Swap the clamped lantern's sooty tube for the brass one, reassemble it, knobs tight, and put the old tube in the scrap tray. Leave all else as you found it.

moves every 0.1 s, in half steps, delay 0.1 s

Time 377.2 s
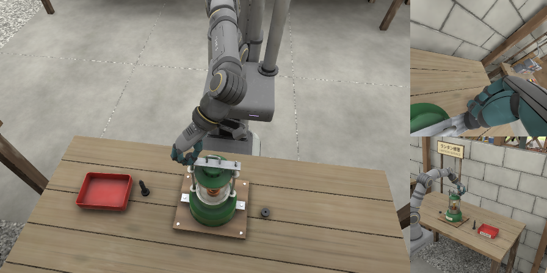C553 R487647336500600500410500457000t524543598i518550605m504553605e510597429

R502472510t487473506i500509501m499507500
R499474506t485480503i500503500m499502500
R498474500t494488500i500507500m500507500
R500478500t500495499i500507500m500506500
Rt502499500
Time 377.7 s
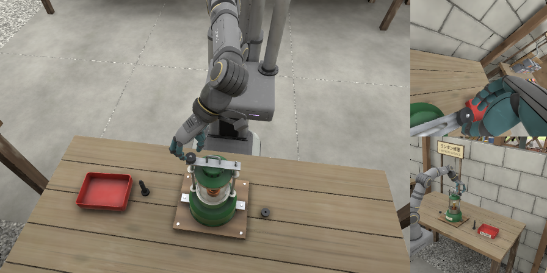C553 R488641337500600500410500457034t510514605i518560606m503560605e511596430

hold
Rt501501500
hold
hold
R511486494500496500500t501501500i500499500m500499500
R528472487500490500500
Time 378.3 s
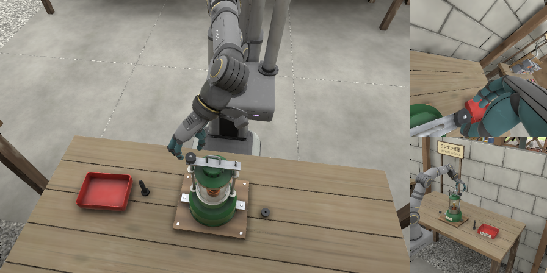C553 R488640337500600500410500456038t512514604i518565606m503564605e511596430

R559466476500480500500e502506488
R588472468500472500500e505508481
R610490464500466500500
R620512465500464500500
R621534471500464500500
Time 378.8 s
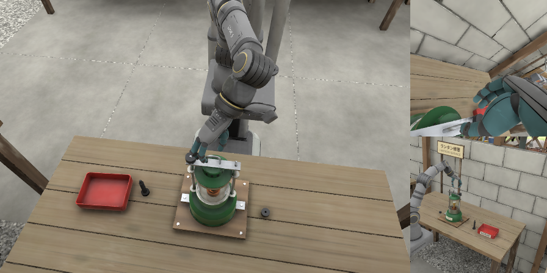C553 R506636331500600500420500439036t513515605i518564606m503563605e512598426

R618554477500464500500
R609572483500466500500
R599586488500470500500
R588598492500474498500
R578608496500478498500
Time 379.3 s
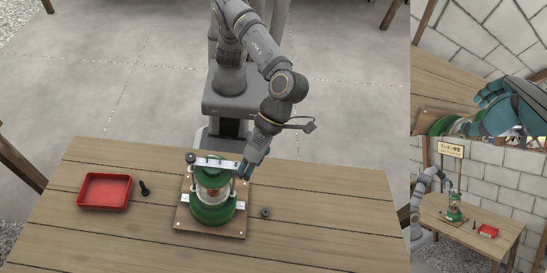C553 R527649328499600500436500424036t513515605i518564606m503563605e516599424

R564616498500480498500e504516473
R555622499500484500500e503522467
R543626501500486500500
R535630503500490500500
R527632502500492498500
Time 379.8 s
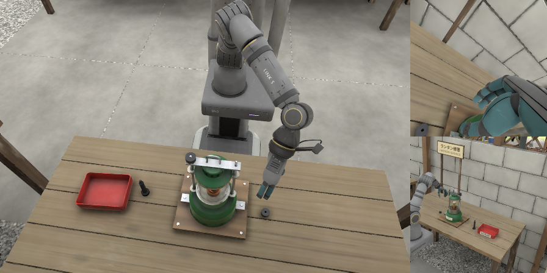C553 R541677327499600500446500416036t513515605i518564606m503563605e518604416

R520632501500494498500
R514628502
R508620501500496500500e511546456
R504598501e508542462
R500574502e506532473
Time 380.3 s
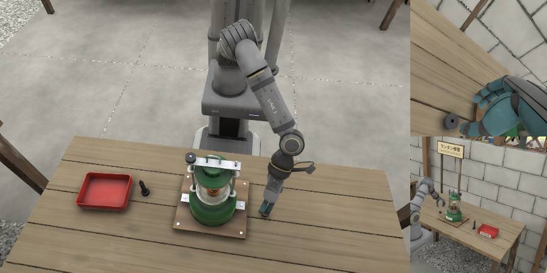C553 R544704327499600501449500414036t513515605i518564606m503563605e520613406

R500542502e503520483
hold
hold
hold
R498516498
R498532498
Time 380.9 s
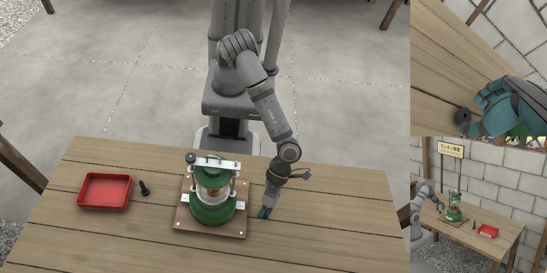C553 R545709328500600500450500414036t513515605i518564606m503563605e521616404

R500540498498500498500
R500532500
R500520500
R500508500500500500500
R498502500
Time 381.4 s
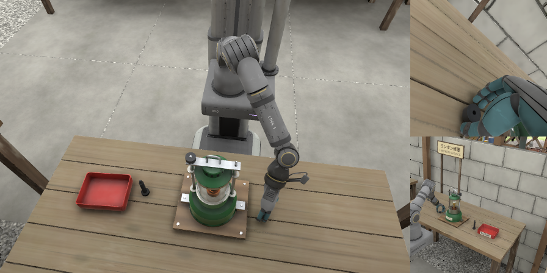C553 R545716327500600499450500414036t513515605i518564606m503563605e522619402

Rt500503500i500496500m500497500
Rt500505500i500494500m500495500
Ri500494500m500495500
Rt500505500i500494500m500495500
Rt500504500i500494500m500495500
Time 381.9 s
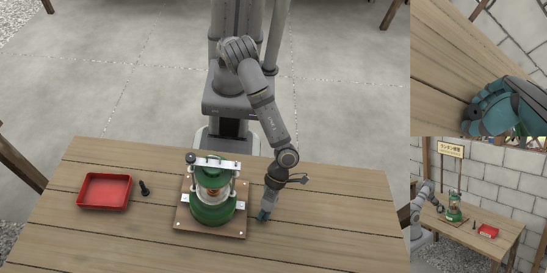C553 R545716327500600500449500414027t513519605i518558606m503559605e522619402

Rt500505500i500494500m500495500
Rt500499500i500499500m500495500
Rm500495500
Rt500505499i500495499m500500499
Rt500511498i500492498m500500499
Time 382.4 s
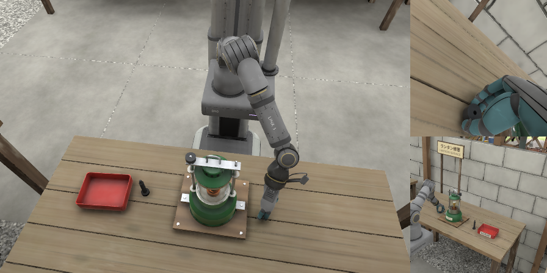C553 R545716327500600500449500414023t513518605i518555606m503553606e522619402

hold
hold
R500478500t501509498m500498499
R498454500t502509498
R496418501500496500500
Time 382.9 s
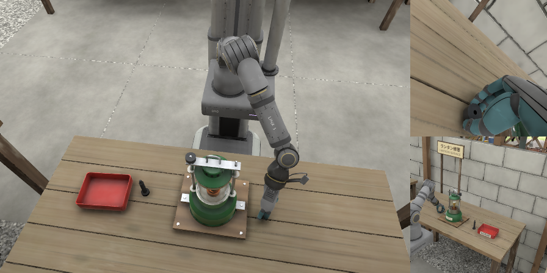C553 R545714327500600500449500414021t512521605i518554606m503554605e522617403

R494394501500494500500i499493498
R488376502500488500500
R484368503500482500500t501510498i499492498
R478366503500474500500e463446563
R472366502500468500500
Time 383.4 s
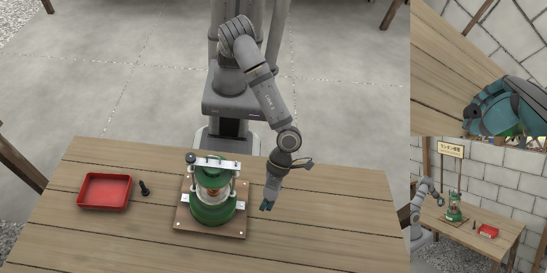C553 R543691328500600500456500410021t513521605i518554606m503554605e517605414

R466372503500460500500t501511498
R464380504500456500500i500491497
R462390506500454500500
R462400506500452500500t502511497
R462410506500452500500
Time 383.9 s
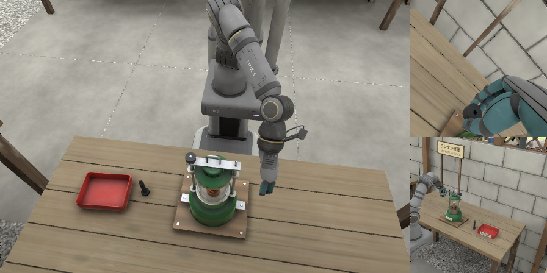C553 R536665329500600499484499401020t513521605i518554606m503554605e509598427

R460420506500452500500e451502526
R460428506500452502500e446508517
R460434506500452502500
R462438506500452500500
R463444508500452500500
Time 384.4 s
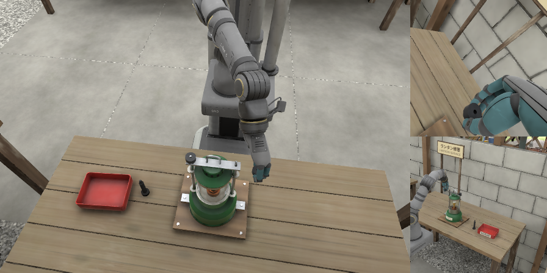C553 R528649330500600499519499402020t513521605i518554606m503554605e498599431

R463450508500452500500
R463456510500452500500
R463462510500454500500
R463470510500454500500
R469482509502460500500
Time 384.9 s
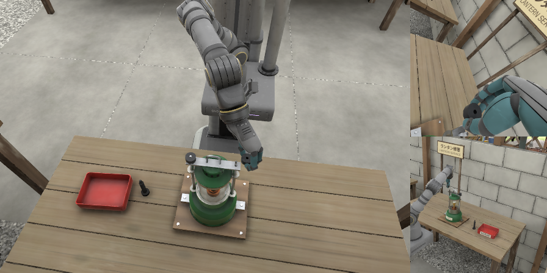C553 R521639332500600499552499414020t513521605i518554606m503554605e489605429

R475496506502466500500
R483510505500478500500
R488520504500486500500
R494518503
hold
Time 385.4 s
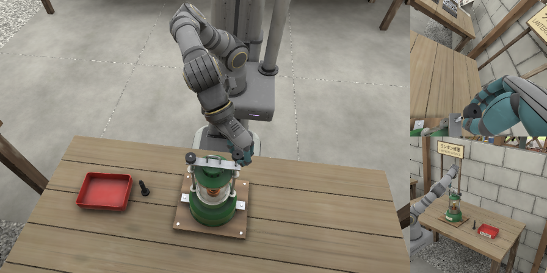C553 R516639333500600499568499426020t513521605i518554606m503554605e485609426

hold
hold
hold
R500506500500500498500
R502514500499500496500
R500518500
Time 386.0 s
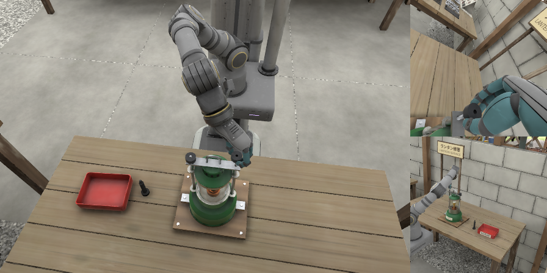C553 R516641333501600499568499427020t513521605i518554606m503554605e484610427

R500518500499500496500
hold
R500506500
hold
hold
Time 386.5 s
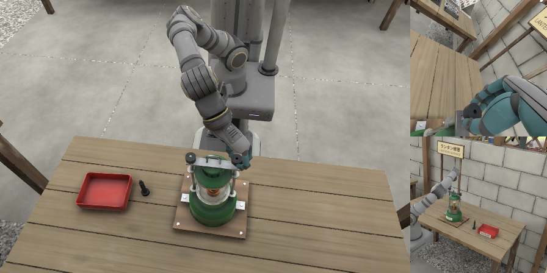C553 R516644333503600499568497427020t513521605i518554606m503554605e483610427

hold
R498506498
R498512498500500498500
R498516500
R500516500
hold
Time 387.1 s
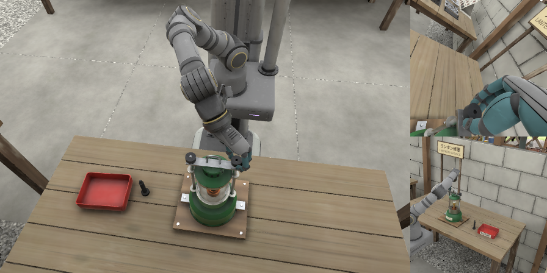C553 R516646333504600499568497427020t513521605i518554606m503554605e482611427

hold
hold
hold
R500500500503524504500t502516496i499487496m501497500
R500500500503550508500t502518495i498486495e533458531
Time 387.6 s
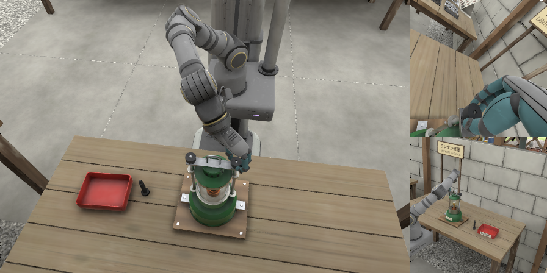C553 R516647333503600499566497425020t513521605i518554606m503553605e483610428

R502500500503582508500
R502500500503606504500t503518495m500497499
R500502500500620502500
R500502500500626500500
R498500500498628500500
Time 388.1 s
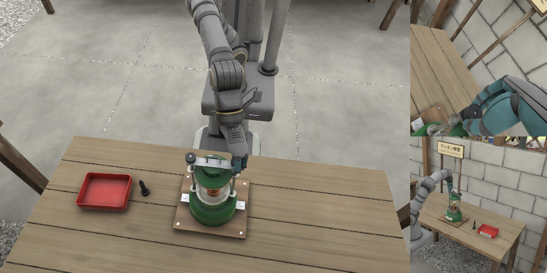C553 R517647333500600501498501400020t512521604i517554605m503553605e502596436

R498498500498628500500
R498498500498630502500e536512446
R500498498498630502500
R500500498498630502500
R500500498498628502500
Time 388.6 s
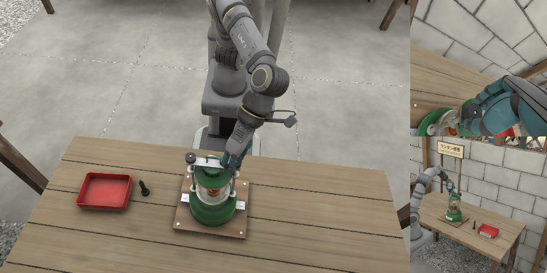C553 R516647333501600500418501442020t512522605i517554605m503554605e512598425

R500500500500622502500
R500500500500612502500
R500500500502590502500
R500500500502564502500t504513497i500490497
R500500500502538502500t502505499i500496499m500499499
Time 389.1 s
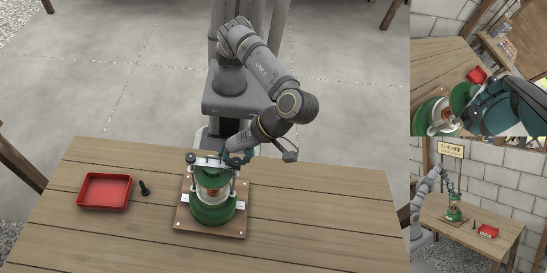C553 R516647333500600499401500513020t511522604i517554606m503554606e520612407

R500500500502516502500t500499500i500501500m500501500
R500500500502484500500t500499500i500501500m500501500
R500500500502452500500t501498500i500502500m500502500e470456541
R500500500500414500500t501498500i500502500m500502500
R500500500500388500500t501494500i500506500m500506500
